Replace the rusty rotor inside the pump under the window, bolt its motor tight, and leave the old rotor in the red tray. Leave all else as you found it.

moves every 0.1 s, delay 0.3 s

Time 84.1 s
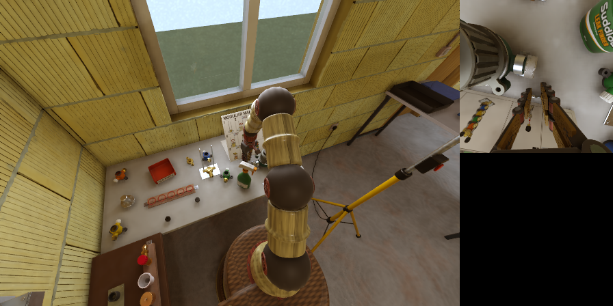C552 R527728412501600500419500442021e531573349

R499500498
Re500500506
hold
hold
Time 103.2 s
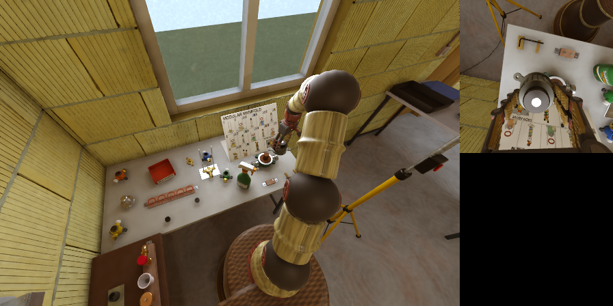C552 R577690413499600500421499439074e556554332

R530496502500480499500
R528499502501480500500
R522509502501484500500
R514522500500490500500
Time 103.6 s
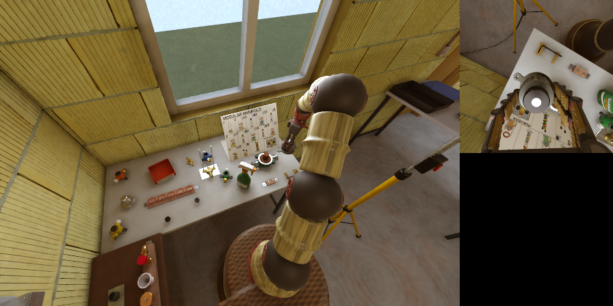C552 R590690414500600499441499419074e562557334

R506530500500495499500
R501532499
R499531499
R499531498
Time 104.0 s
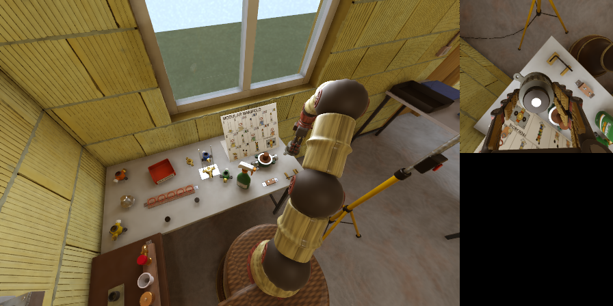C552 R598697415499600499458499409074e567561337

R499528498
R499524499
R499519499
R499516498
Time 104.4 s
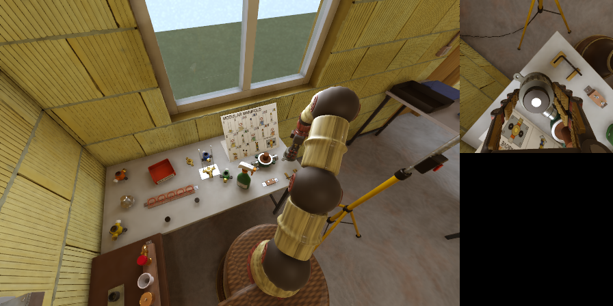C552 R598714415500600500459500409074e570571343

R499511498
R499507499
R500500499
hold
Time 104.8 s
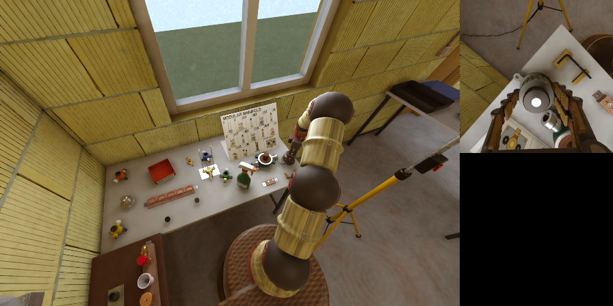C552 R598722415500600500459500409074e571575346

hold
R499496499
hold
hold
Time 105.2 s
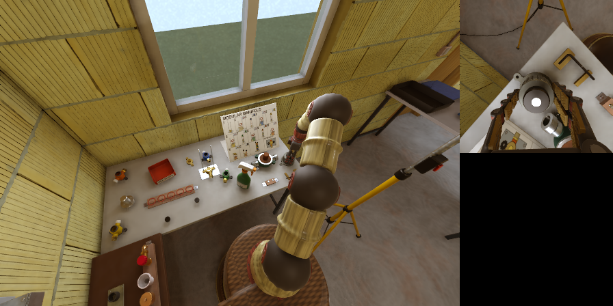C552 R598724415500600500459500409074e572577347

R499498499501500500520
hold
hold
hold
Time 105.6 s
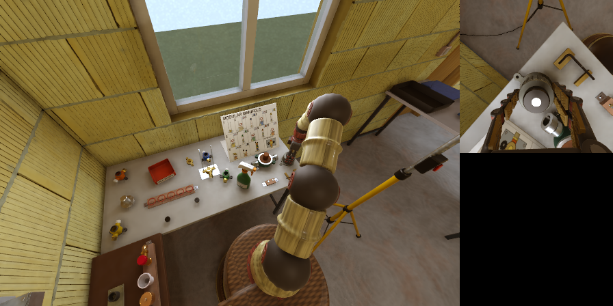C552 R598724415500600499459499409074e572578347

hold
hold
R500499498
hold
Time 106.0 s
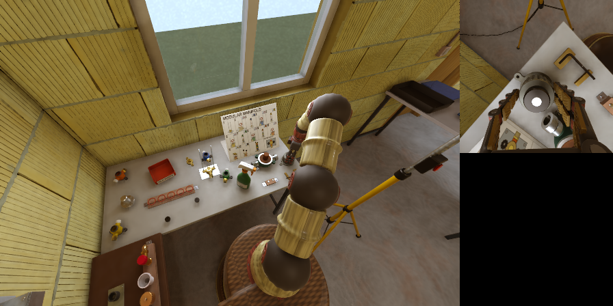C552 R598724416500600500459500409083e572578348

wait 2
R499490499500500500460
R499481499500500500460
R500467499500500500460
R499459498
